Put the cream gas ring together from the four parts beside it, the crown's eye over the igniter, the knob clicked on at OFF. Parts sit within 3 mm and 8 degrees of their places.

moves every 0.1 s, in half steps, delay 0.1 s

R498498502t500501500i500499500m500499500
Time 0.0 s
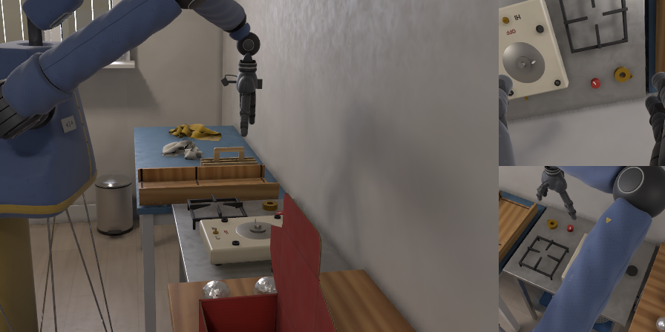C517 R498603709500600500505500600152t500408677i515590678m485590678e459493609

R500506504t500509500i500491500m500491500
R506516506t500512500i500488500m500488500
R512532508500504500500t500511500i500489500m500489500
R520546510500510500500t500509499i500490499m500490499
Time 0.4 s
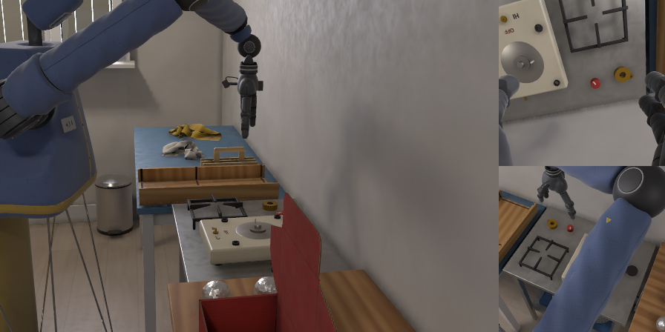C517 R500606710499600500506500600137t500419677i515579679m485579679e461495609

R528562514500520500500t500507500i500489500m500489500
R536574517500532498500t500506500i500489500m500489500e536558525
R540586519500544498500t500506500i500489500m500489500e540570529
R542592521500552498500t500507500i500489500m500489500e542580529
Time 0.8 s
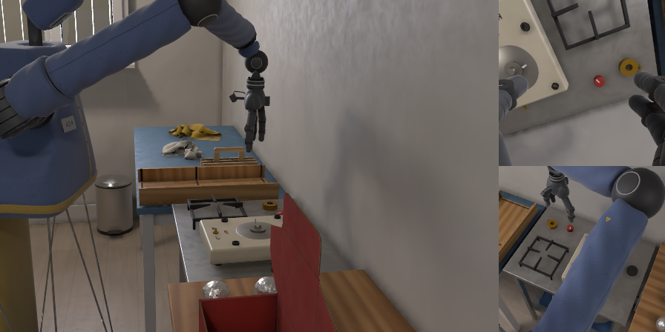C517 R508624713499600500532500595113t500429677i515564678m485564678e468507614

R542592521500556498500t500507500i500489500m500489500e540586529
R544590521500558498500t500508500i500489500m500489500e538588531
R546590521500558498500t500508500i500489500m500489500e534588533
R548590521500558498500t500509500i500488500m500488500e530588532
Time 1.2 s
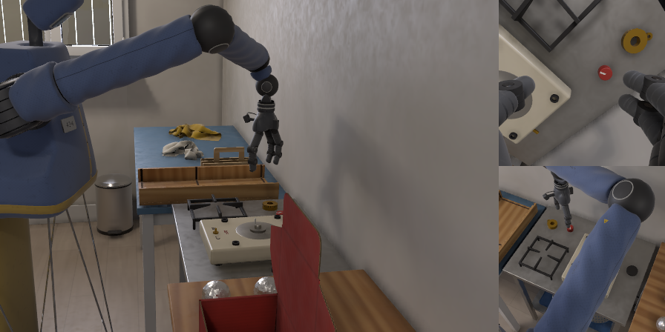C517 R517641717499600500564501577094t500437677i515553678m485553678e475524621

R548588521500556498500t500509500i500489500m500489500e525586534
R548584521500556498500t500509500i500495500m500495500e521584536
R546570521500550496500t500509500i500496500m500496500
R540556519500540496500t500510500
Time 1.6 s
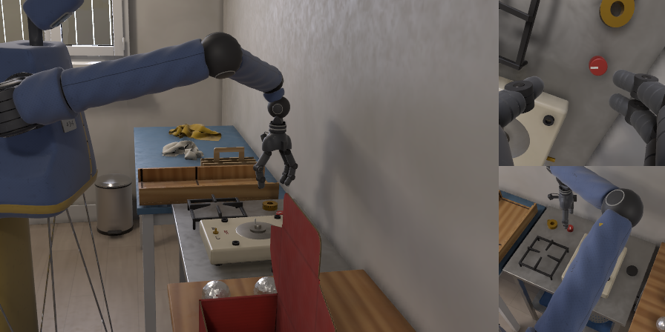C517 R527659721499600500588501547074t500447677i515544678m485544678e479540628

R532538512500530498500t500503499i500495499m500495499
R522524510500520498500t500516497i500486497m500486497
R514510506500512498500t500503500i500498500m500498500
Rt500515498i500493499m500493499
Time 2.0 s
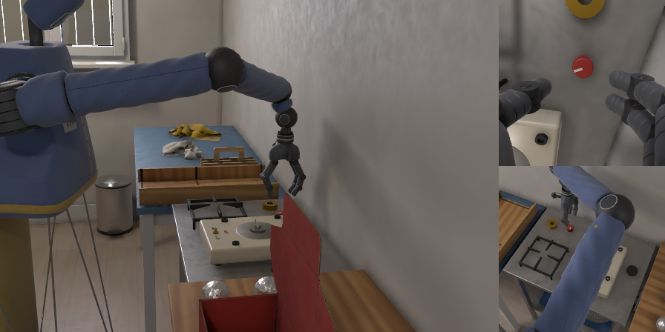C517 R533665723499600500595501531053t500460675i515535677m485535677e480548633

Rt500496501i500508501m500508501
hold
Rt500493501i500507501m500507501
hold
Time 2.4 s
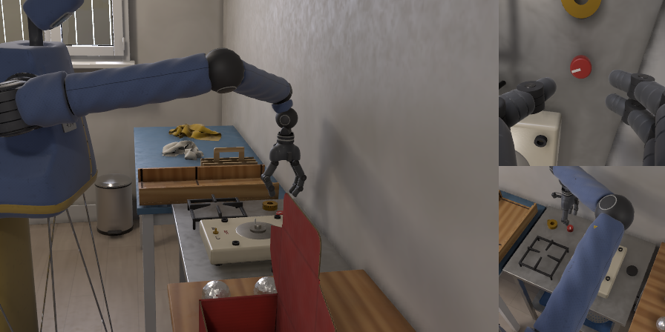C517 R533665723500600500595500531062t500457676i515542678m485542678e480548633

R498496502
hold
R496496502
hold
hold
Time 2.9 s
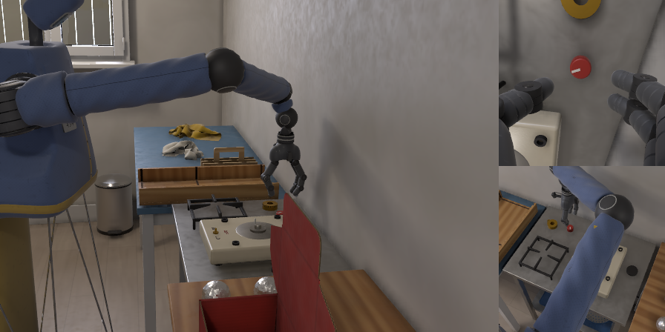C517 R533665724500600500595500531064t500456676i515542678m485542678e480547633

Rt500501500i500499500m500499500
R498510500t500505500i500495500m500495500
R496526500
R494544500t500505500i500495500m500495500
R496554500t500505500i500495500m500495500e504534506
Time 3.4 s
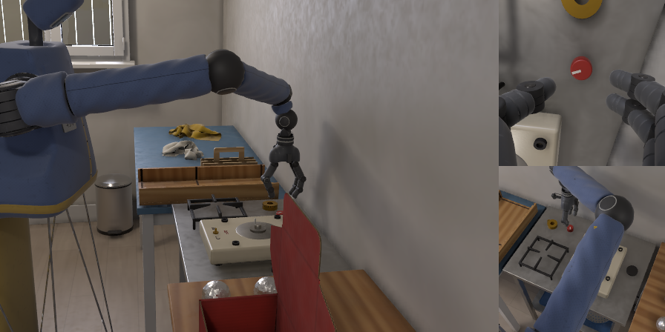C517 R532669724500600500595500531056t500460676i515539678m485539678e481551633

R496558500t500509499i500493499m500493499
R496552500t500503500i500497500m500497500
R496544500t500510497i500492498m500492498
R498534500t500498500i500501500m500501500
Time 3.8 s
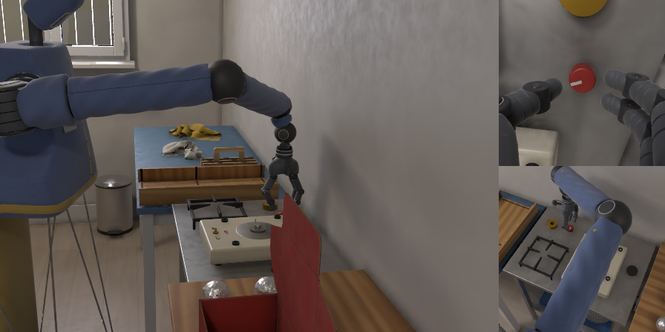C517 R532681723499600500595501531044t500467676i515533678m485533678e482558634

R498522500t500497501
R498514500
Ri500502501m500502501
R498500502
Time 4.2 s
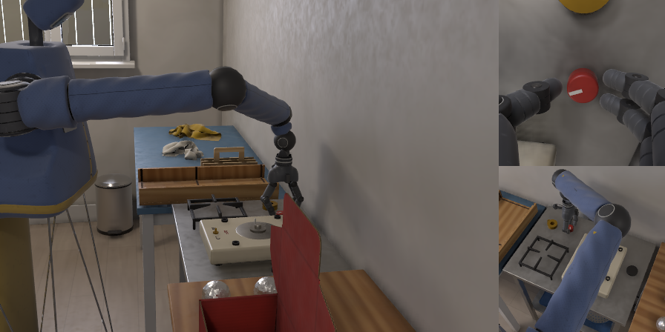C517 R532686723500600500595500531046t500465677i515534678m485534678e482561634

hold
hold
Rt500505500i500496500m500496500
Ri500495500m500495500
Rt500505500i500495500m500495500
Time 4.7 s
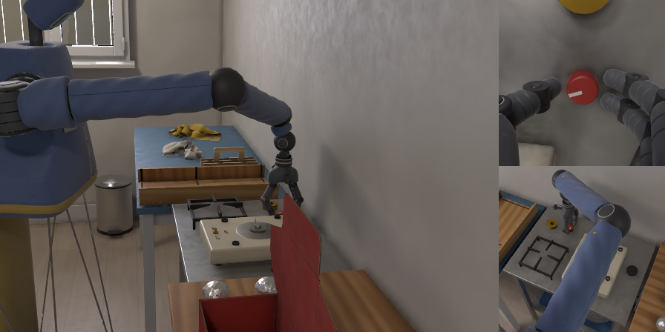C517 R532686723500600500595500531041t500468677i515532678m485532678e482561634

Rt500505500i500495500m500495500
Rt500505500i500495500m500495500
Rt500505500i500495500m500495500
Rt500505500i500495500m500495500
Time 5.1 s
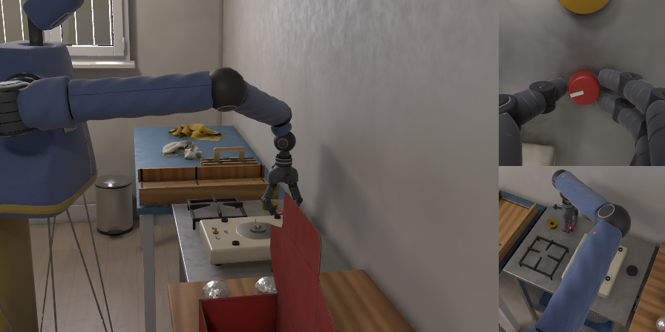C517 R532686723500600500595500531031t500473677i515526678m485526678e482561634

Rt500501500i500499500m500499500
Rt500515494i500489496m500489496
Rt500529487i500478492m500478492
Rt500538480i500470487m500470487
hold
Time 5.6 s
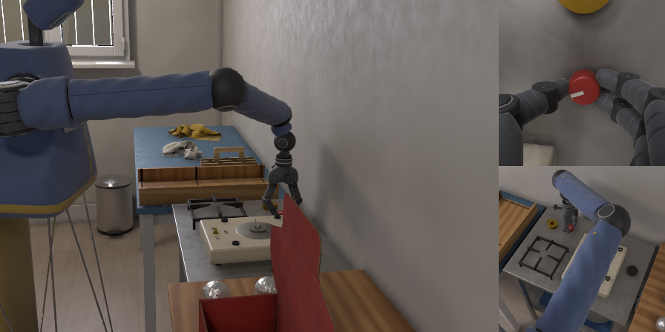C517 R532686723500600500595500531026t500476676i515525678m485525678e482561634

Ri500470487m500470487
hold
Rt500535482
R498496500
R498484500
R496470498
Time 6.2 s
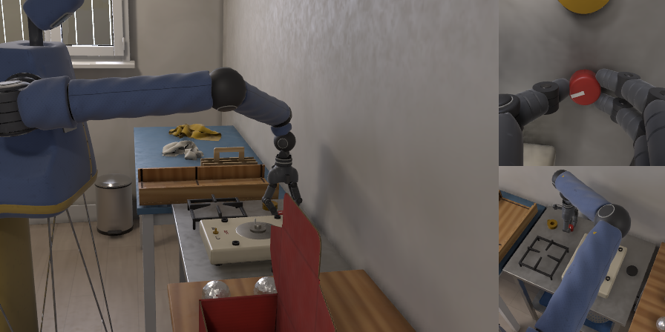C517 R532686723500600500595500531026t500477675i515525678m485525678e482560634

R488454490500496500500e498466484
R478446476500488500500
R467440457500472500500
R455444441500456500500
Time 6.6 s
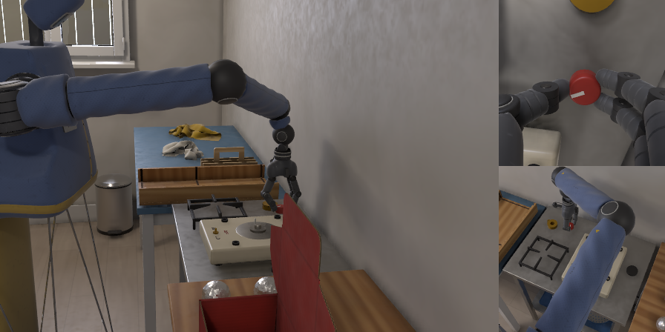C517 R529676720500600500593500537026t500477675i515525678m485525678e482551626

R451452439500446500500
R455464443500440502500e493450444
R457474447498438502500e489448452
R459476449498438502500
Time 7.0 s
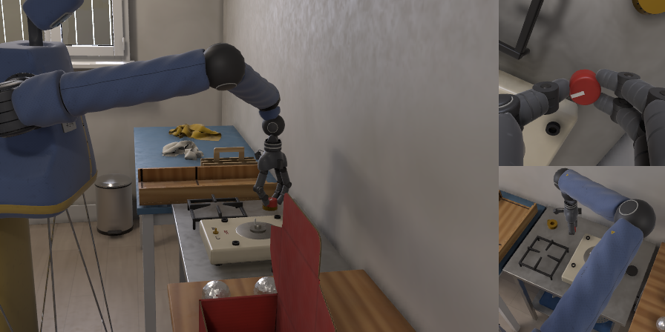C517 R520668708501600500572499570026t500477675i515525678m485525678e480538613

R457478449498436502500
R457480449500436502500
R459482449500438502500e485458456
R459482449498438502500
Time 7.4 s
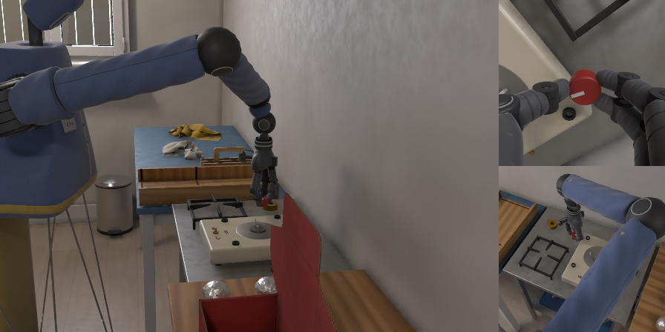C517 R511664697501600501533499594026t500477675i515525678m485525678e477529602

R457482449498438502500
R457484449500438502500
R459486447500438500500e481464458
R459488449498438500500
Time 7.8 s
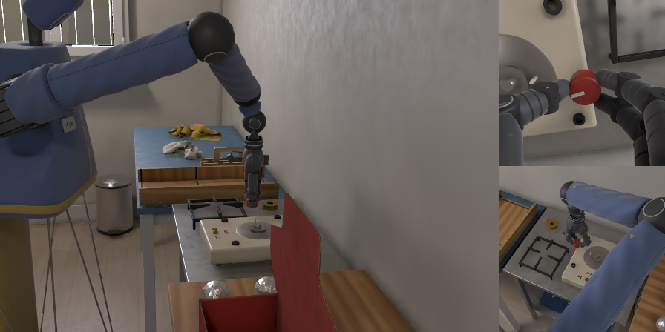C517 R503661686500600501489499599026t500477675i515525678m485525678e473520593

R457488449498438502500
R457490449498438502500
R457490447500438500500e477468460
R457492447500438500500e475466462
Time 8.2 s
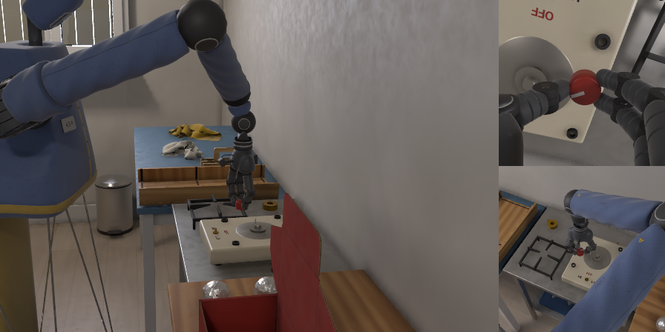C517 R494659674500600500446500584026t500477675i515525678m485525678e468513584

R457494449498438502500
R457494449498438502500
R459496451498440500500
R459498451500444500500e479482462
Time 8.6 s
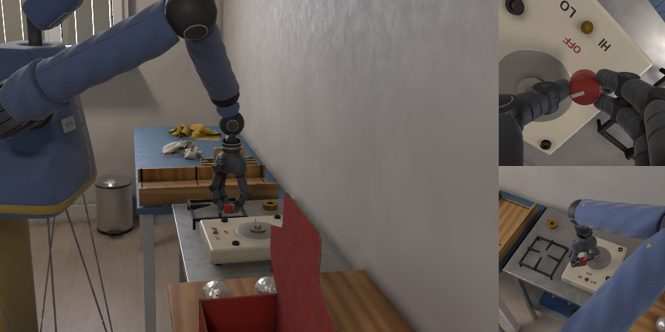C517 R486658663500600500415500553026t500477675i515525678m485525678e463507576

R465500459500452502500e483488466
R470500468500460502500e491508460
R478502478498470500500e501524460
R484502484498480500500e504526468
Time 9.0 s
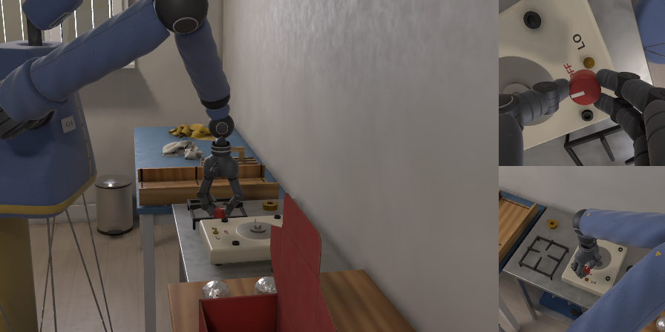C517 R479659655500600501402500522026t500477675i515525678m485525678e460507568

Re504518482
R496498500
hold
hold
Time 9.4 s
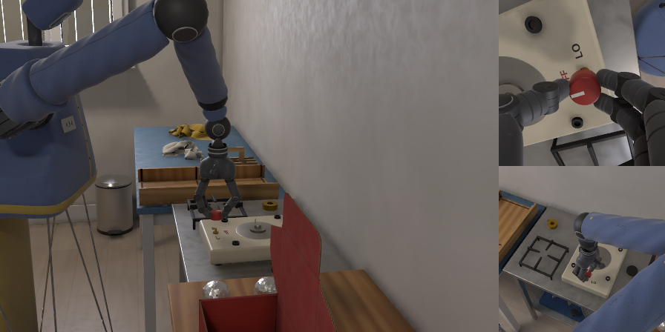C517 R478659653500600500401500516026t500477675i515525678m485525678e461509566

R498506502500498500500
R498514502502498500500
R498522504
R498524504502500500500
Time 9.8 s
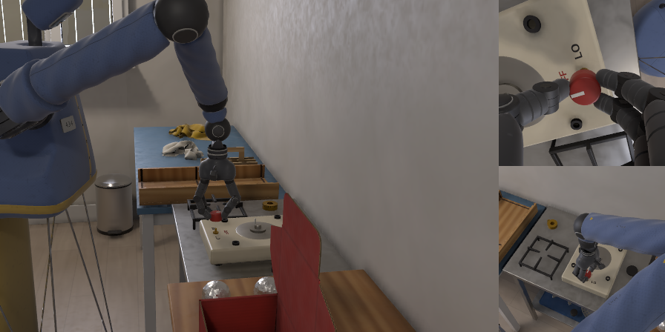C517 R478661653500600501401500515026t500477675i515525678m485525678e462511566

R498524502
R498522502
R498518502
R498514502e506510500
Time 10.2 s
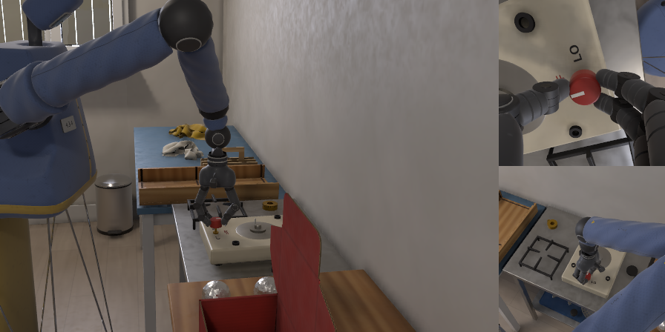C517 R478667653500600501401499515026t500477675i515525678m485525678e464515566

R498510502
R498508502
R498508502
R498506502
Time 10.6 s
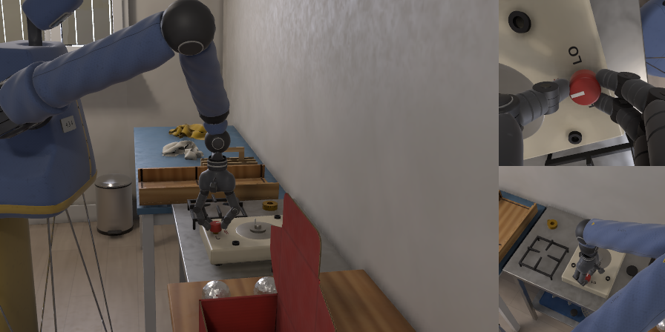C517 R478669653500600501401500515026t500477675i515525678m485525678e465516567

hold
hold
hold
R498504502
R498510502
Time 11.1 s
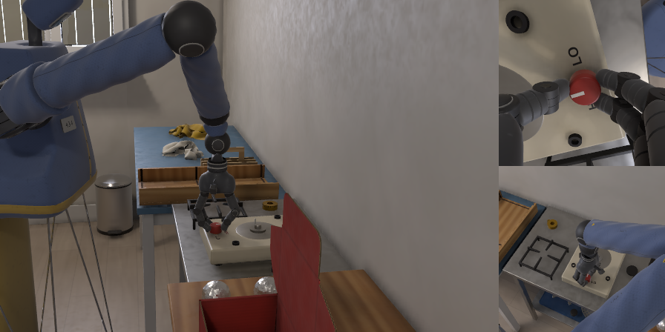C517 R478670653500600502401500515026t500476675i515524677m485525677e465517567

R498514502
R498520502
R498524502
R498526502
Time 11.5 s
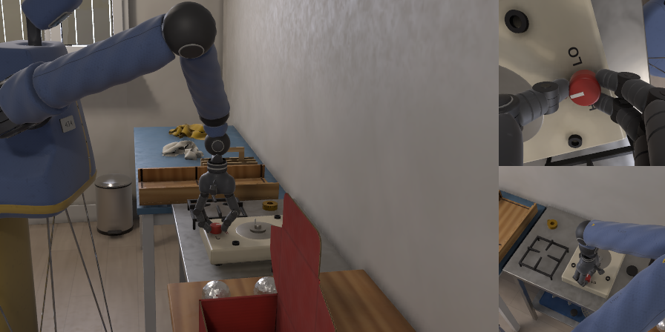C517 R478671654500600502401500515025t500476675i515524677m485524677e466518567

R498526502
R496524502
Ri500472489m500472489
hold
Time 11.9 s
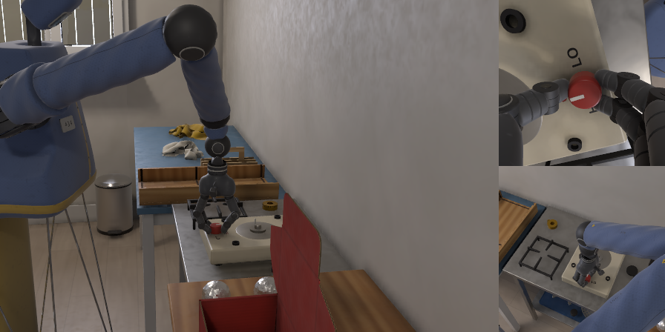C517 R478672654499600502401499515023t500477675i515523676m485523676e466519567

hold
R498510502
R498502502
R498498502
R498494502
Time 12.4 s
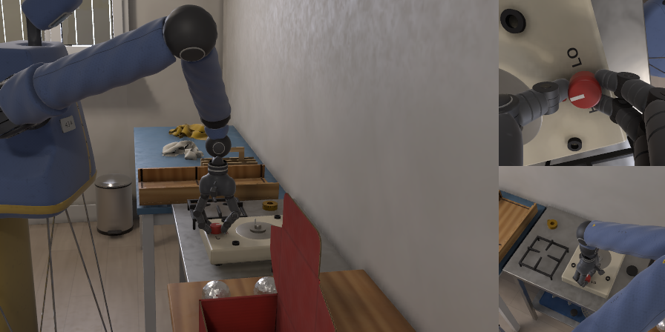C517 R478672654499600502401499515024t500477675i515523676m485523676e466519567

R498492502e496492498
R498492502500498498500e496492498
hold
R498492502
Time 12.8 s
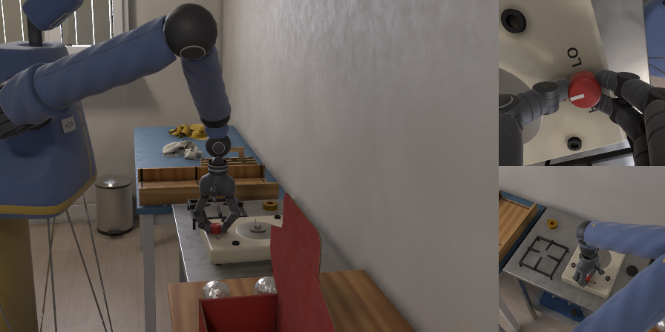C517 R478672654499600502401499515024t500477675i515523676m485523676e466518567

R498492502500500498500
hold
Rt500528488i500479493m500479493
Rt500510497i500493498m500493498
R498494502t500499500i500501500m500501500
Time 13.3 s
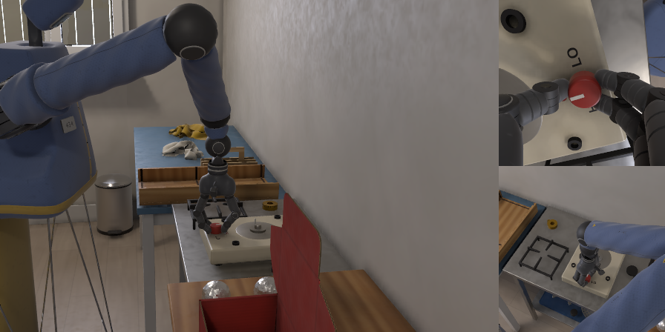C517 R478672653499600502401499515025t500476676i515523677m485523677e466518567

Rt500498500i500502500m500502500
R498494502t500498499i500503500m500503500
R498484502t500497499i500503499m500503499
R500470504t500487500i500513500m500513500
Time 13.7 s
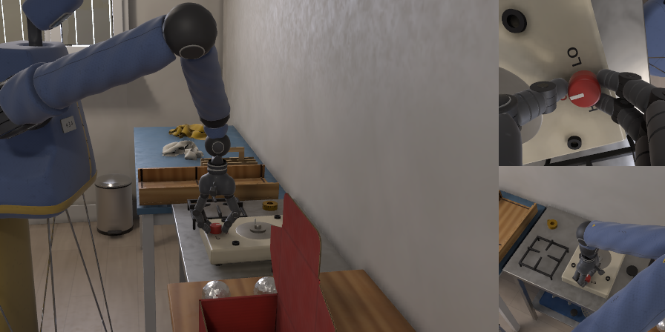C517 R478671654500600502401499515032t500473676i515527677m485527677e465517567

R504452514t500477500i500525500m500524500
R512446530t500481501i500520501m500519501
R525452560i500511501m500511501e503474546
R537468585e517486574
